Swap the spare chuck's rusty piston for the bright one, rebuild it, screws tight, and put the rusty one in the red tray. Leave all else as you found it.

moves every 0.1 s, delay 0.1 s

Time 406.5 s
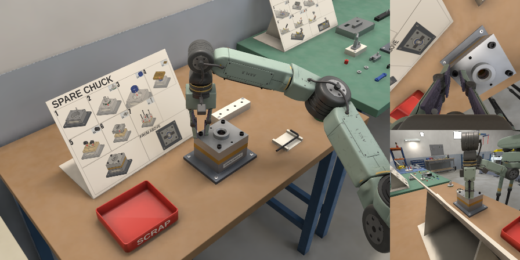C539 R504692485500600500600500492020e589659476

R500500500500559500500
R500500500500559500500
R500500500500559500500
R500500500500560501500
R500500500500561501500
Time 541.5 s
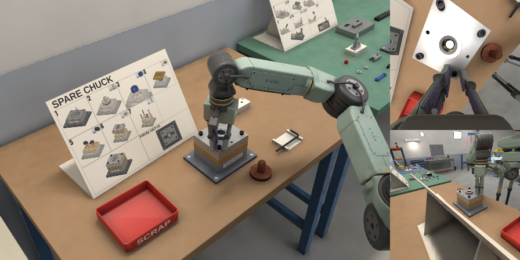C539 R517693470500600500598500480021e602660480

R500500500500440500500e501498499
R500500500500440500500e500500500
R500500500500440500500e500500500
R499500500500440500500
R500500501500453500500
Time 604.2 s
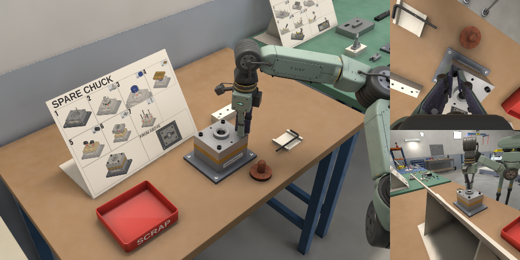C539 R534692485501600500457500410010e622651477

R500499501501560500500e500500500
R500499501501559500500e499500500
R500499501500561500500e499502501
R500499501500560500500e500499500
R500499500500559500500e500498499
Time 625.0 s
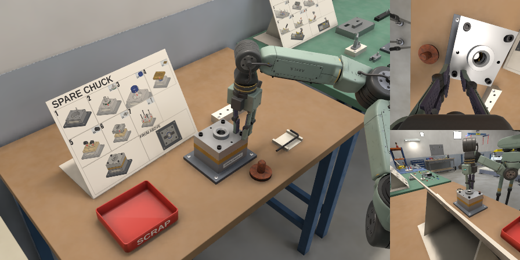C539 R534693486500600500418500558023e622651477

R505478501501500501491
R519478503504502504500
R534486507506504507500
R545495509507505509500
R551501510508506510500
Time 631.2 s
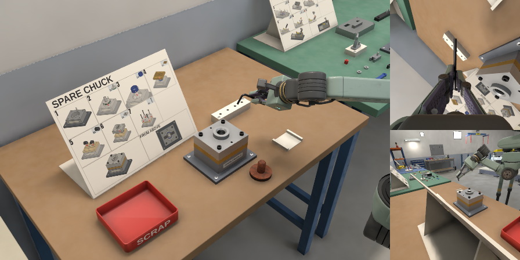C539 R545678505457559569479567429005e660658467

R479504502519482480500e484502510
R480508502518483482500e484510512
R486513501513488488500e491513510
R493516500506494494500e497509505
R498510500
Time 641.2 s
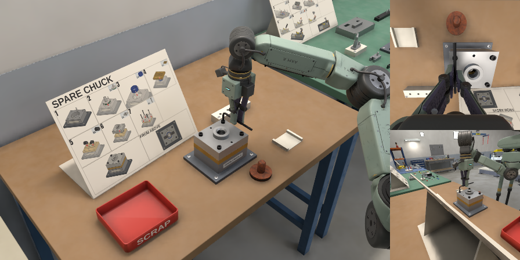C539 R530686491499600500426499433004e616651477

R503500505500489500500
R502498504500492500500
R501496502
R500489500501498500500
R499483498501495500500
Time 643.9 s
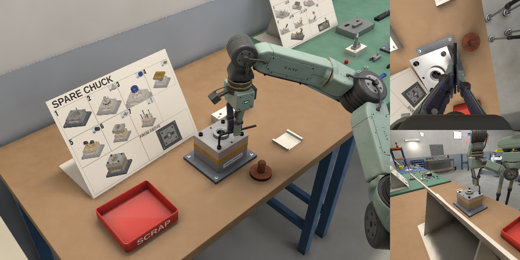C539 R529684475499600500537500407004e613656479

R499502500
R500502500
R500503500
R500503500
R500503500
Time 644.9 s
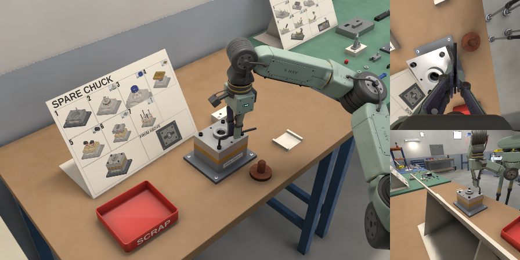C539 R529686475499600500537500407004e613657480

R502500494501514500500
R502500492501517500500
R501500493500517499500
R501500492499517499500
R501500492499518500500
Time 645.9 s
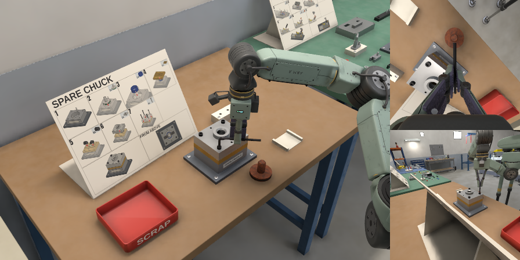C539 R530686469500600501488501401004e616651477

R500500496499508500500
R499500496499508500500
R499500496499508500500
R499500496499508500500
R499500495500509500500
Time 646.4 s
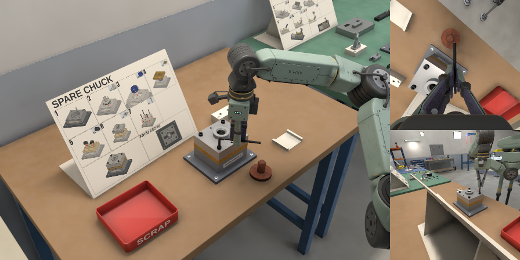C539 R529686467500600501478501402005e616649476

R499500495500509500500
R499500495499509500500
R499500496499508500500
R499500496499508500500
R498500496499509500500
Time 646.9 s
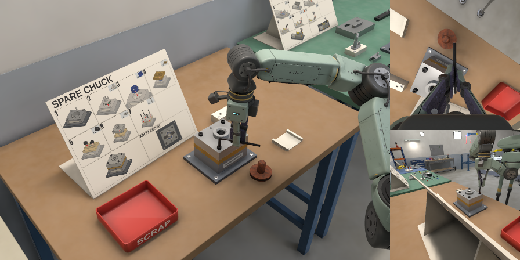C539 R529686466500600501468501405005e616648475

R498500495499509500500e497501501
R498500495499509500500e496504503
R498500495499509500500e497504502
R498500496499509500500e497503501
R498500496499509500500e497503501
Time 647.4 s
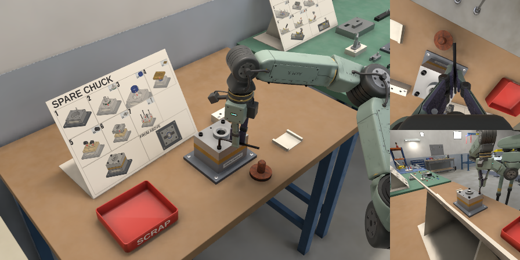C539 R529686465500600501458501409005e615649476

R498500495500509500500e497500500
R498500495500509500500
R498500495499509500500
R497500495499509500500
R497500495499509500500
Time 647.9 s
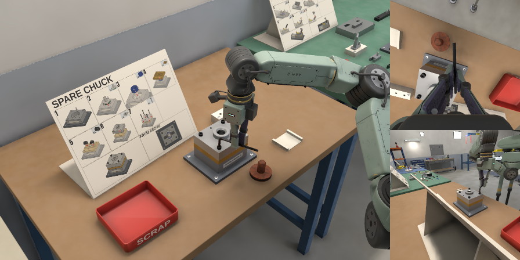C539 R528686464500600501450501414005e614649476

R497500495499510500500
R497500495499510500500
R497500496499509500500
R497500496499509500500
R497500495499510500500
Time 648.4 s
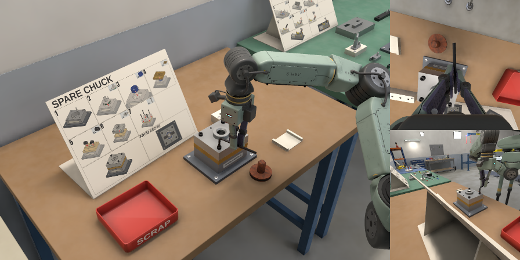C539 R527686463501600501441501419005e614648475

R496500495499510500500e497501501
R496500495499510500500e496504502
R496500495499510501500e497503502
R496500496499510501500e497503502
R496500496499510501500e496502501
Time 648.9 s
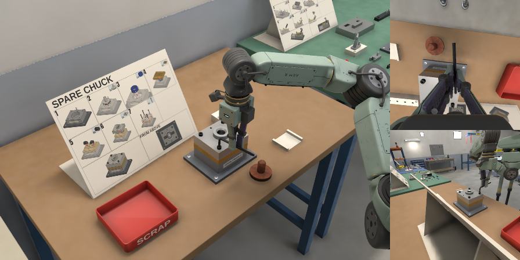C539 R527686462501600501433501426005e612648475

R496500495500510500500e497500499
R500500500500500500500
hold
R500500500
hold
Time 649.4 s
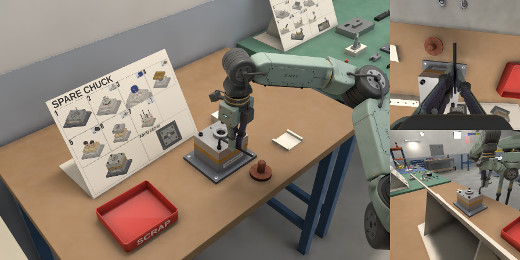C539 R526686461500600501432501427004e612650476

hold
R502500503500493500500
R504500505500487500500
R503498504500491500500
R501496502
R501489502501498499500
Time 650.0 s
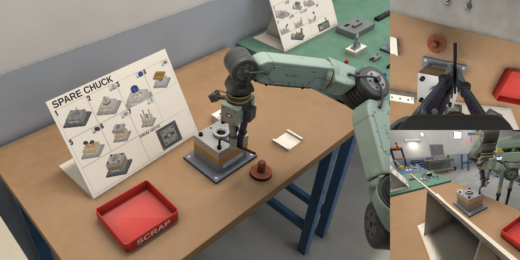C539 R527686463500600500442500419004e612652477

R502483504501496500500
R504486510500486500500
R506492518500476500500
R508498525499470500500
R509499526500467500500e508507504
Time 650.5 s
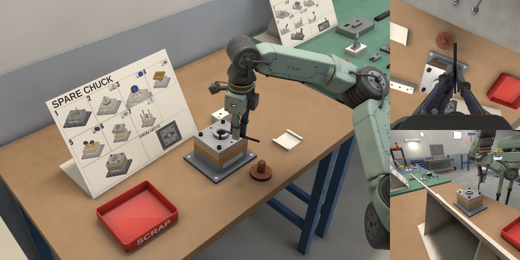C539 R529680467500600501459501409004e612652477

R510500526500467500500e511500501
R510500526501466500500e509502501
R509500526500466500500e509500500
R509500526500466500500e507501500
R510499526500466500500e508500500
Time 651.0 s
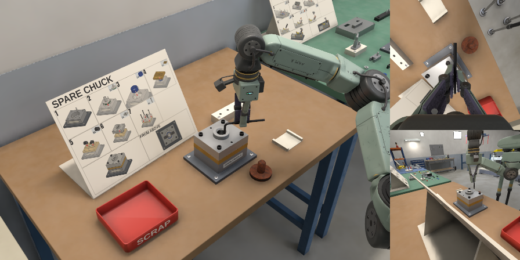C539 R534680482500600500521500402004e617654479

R510501526500466500500e507499499
R509501526500467500500e505503501
R508502524501469500500e504503501
R505508516501479500500e507499499
R503513508500489500500e507499499
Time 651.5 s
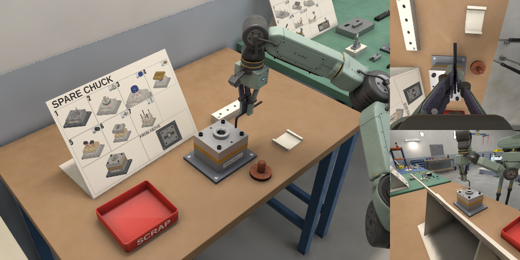C539 R539680496500600499573500432004e620655479

R501509502500496500500
R501503500
hold
R500500500
hold
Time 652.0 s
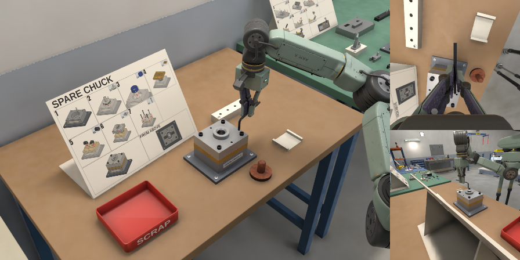C539 R540684498500600500580500440004e622655479

R501500499500499500500
R503500497
R505500496500499501500
R505500496
R503500498
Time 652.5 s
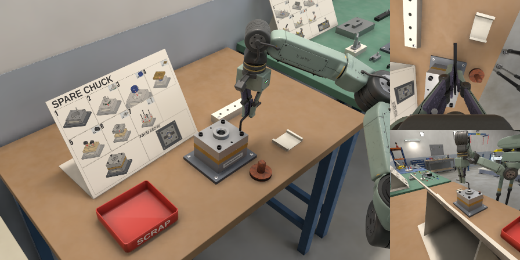C539 R541684497499600500581501441004e624656479

R501501499
R500503499
R500503500
R500503500
R500503500
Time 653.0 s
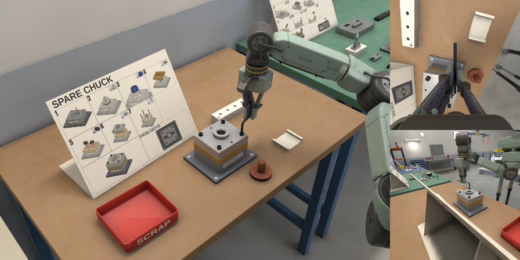C539 R542685496499600500581501441004e625656479

R500502500501500500500
R500502500
R500502500
hold
hold
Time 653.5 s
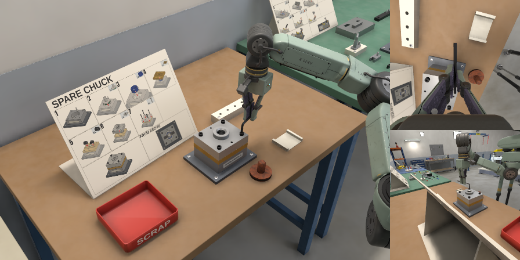C539 R542686496499600500581501441004e626657479

R502501498500507500500
R505501496500514500500
R506501495500517500500
R505501495500517500500
R504501495500516499500
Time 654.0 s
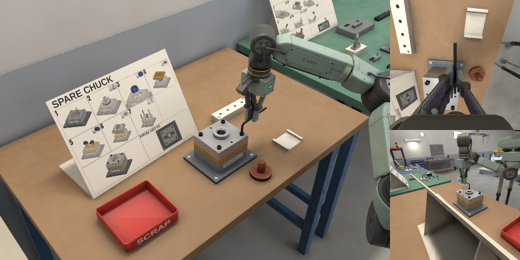C539 R544686494498600501570502428004e628656478

R504501494500517499500
R505501493500518500500
R504501493500517500500
R503501493499517499500
R503501493499518499500
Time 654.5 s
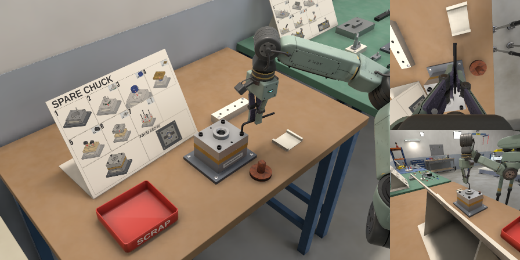C539 R546686491498600502545502411004e632653476

R503501492500518500500
R502501492500518500500
R502501492499518499500
R501501492499518499500
R501501493499515500500
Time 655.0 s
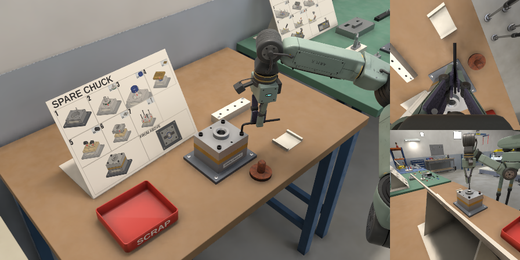C539 R547686488499600502517502401004e634649474

R501501495499510500500e500500500
R500501496499508500500e499504502
R500501496499508500500e499504502
R500501496499508500500e499503502
R500501496499508500500e499503502
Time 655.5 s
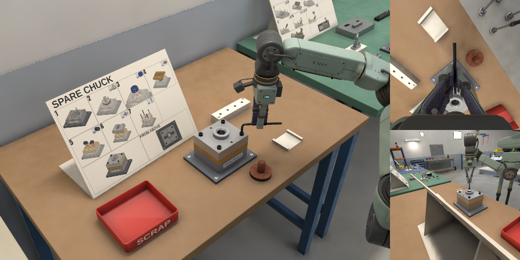C539 R547686486499600502501502400005e634649474

R500501495500509499500e499501501
R500501495500509500500e500498499
R500501495499509500500
R500501496499508499500
R500501496499508499500
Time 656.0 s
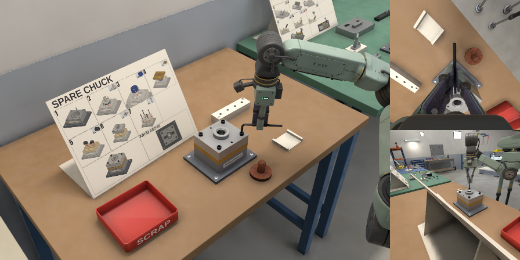C539 R547686485499600502491502400005e634649474

R499501495499509499500
R499501495499509499500
R500501495499509500500
R500501495499509500500
R499501495500509499500
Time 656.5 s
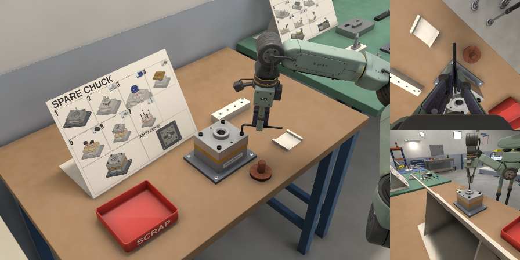C539 R547686483499600502481501402005e634648473

R499501495499509499500e498501501
R499501495499509500500e497504503
R499501495499509500500e497504503
R498500495499509499500e497502502
R498500495499509499500e497502502
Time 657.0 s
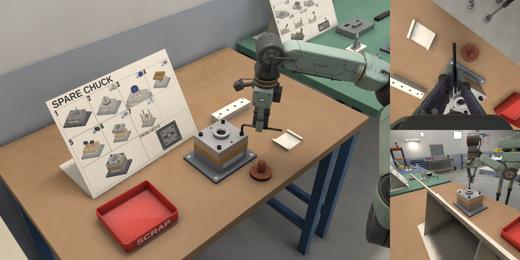C539 R547686482500600502471502404005e634649474

R499501495499510500500
R498501495499510500500
R498501495499509500500
hold
R499501497
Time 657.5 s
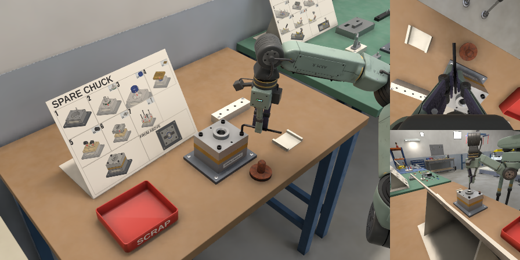C539 R546686481500600502462502408005e633649474

hold
hold
R499500499499499499500
R500500502499493499500
R501501504500489500500
R502501505500487500500
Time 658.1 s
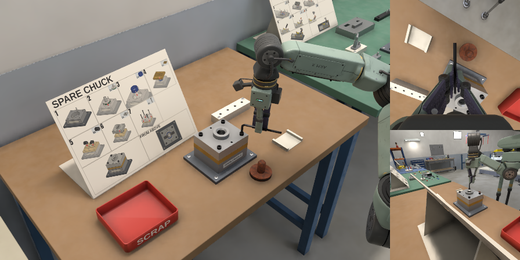C539 R546686481500600501466501406004e633650474

R501499504500491500500
R500496501
R500489501500498500500
R498484501500496500500
R490486502500487500500
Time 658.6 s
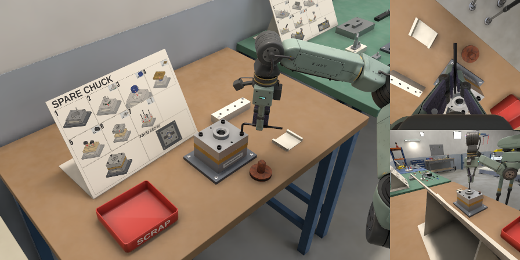C539 R547684483500600501478501402004e633651475

R483492504501477500500
R479497506500470500500
R479499506500469500500
R477500506501468500500
R478500506501468500500
